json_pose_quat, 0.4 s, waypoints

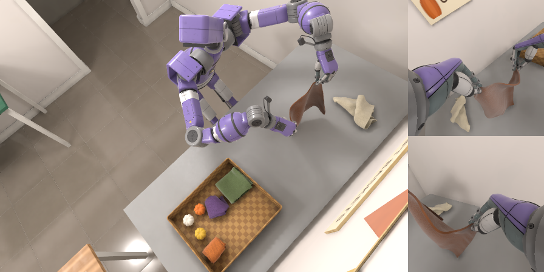R 603 -94 254, 2 56 -83, 100 0 3, 0, tips 14 41 125, 27 50 125, 3 50 126, -13 47 122. L 601 89 366, -6 -15 -99, -93 38 0, 0, tips 16 -43 125, 23 -54 127, 3 -50 126, -13 -47 122. Base. Camera 790 -619 1311, -40 21 -89, 75 63 -19
{"right": {"position": [0.603, -0.094, 0.254], "rotation": [0.200, -0.673, -0.679, -0.217], "gripper": 0.000, "thumb": [0.014, 0.041, 0.125], "index": [0.027, 0.050, 0.125], "middle": [0.003, 0.050, 0.126], "ring": [-0.013, 0.047, 0.122]}, "left": {"position": [0.601, 0.089, 0.366], "rotation": [0.067, 0.555, -0.828, 0.045], "gripper": 0.000, "thumb": [0.016, -0.043, 0.125], "index": [0.023, -0.054, 0.127], "middle": [0.003, -0.050, 0.126], "ring": [-0.013, -0.047, 0.122]}, "base": [0.000, 0.000, 0.000]}

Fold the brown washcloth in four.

{"right": {"position": [0.604, -0.099, 0.278], "rotation": [0.142, -0.606, -0.769, -0.146], "thumb": [0.018, 0.064, 0.115], "index": [0.020, 0.036, 0.119], "middle": [0.004, 0.043, 0.122]}, "left": {"position": [0.602, 0.099, 0.355], "rotation": [0.044, 0.519, -0.853, 0.031], "thumb": [0.018, -0.065, 0.115], "index": [0.020, -0.037, 0.120], "middle": [0.004, -0.042, 0.122]}}
